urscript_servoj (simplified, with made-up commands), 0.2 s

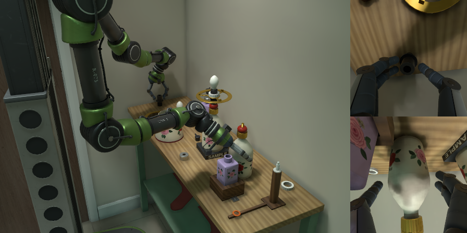R joints -22 -5 93 -52 -63 -52, 566 -120 109, 66 17 -73, -26 97 0, 108, tips 0 -63 146, 12 62 147, -12 62 147. L joints 44 29 49 -27 -102 -51, 418 607 57, 7 -1 -100, -99 11 -7, 39, tips 0 28 146, 12 -27 147, -12 -27 147. Torso joints 698. Base. Camera 90 -1108 792, 21 87 -44, 97 -25 -3
right: servoj([-0.3841, -0.0925, 1.6270, -0.9126, -1.0941, -0.9122])
right: rq_move(37)
right: set_thumb([0.000, -0.063, 0.146])
right: set_index([0.012, 0.062, 0.147])
right: set_middle([-0.012, 0.062, 0.147])
left: servoj([0.7711, 0.5087, 0.8638, -0.4796, -1.7764, -0.8882])
left: rq_move(177)
left: set_thumb([0.000, 0.028, 0.146])
left: set_index([0.012, -0.027, 0.147])
left: set_middle([-0.012, -0.027, 0.147])
set_torso([0.698])
set_base([0.000, 0.000, 0.0000])

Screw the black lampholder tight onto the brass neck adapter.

right: servoj([-0.3807, -0.0509, 1.5415, -0.9298, -1.0649, -0.8747])
right: set_index([0.012, 0.062, 0.146])
left: servoj([0.7703, 0.5144, 0.8402, -0.4776, -1.7600, -0.8781])
set_base([0.000, 0.000, 0.0002])
